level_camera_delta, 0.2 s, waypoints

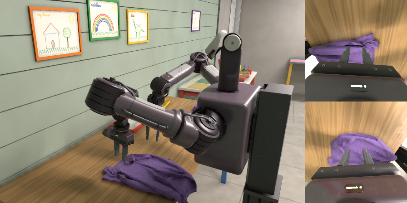R 0 568 1153, -8 100 2, 98 8 -19, 40. L -137 555 954, -6 100 4, -76 -7 64, 37. Base. Camera 1486, 0 31 95, 100 0 0

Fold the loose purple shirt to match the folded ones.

R504506500500487500500 L496502496499505499500 B500500500
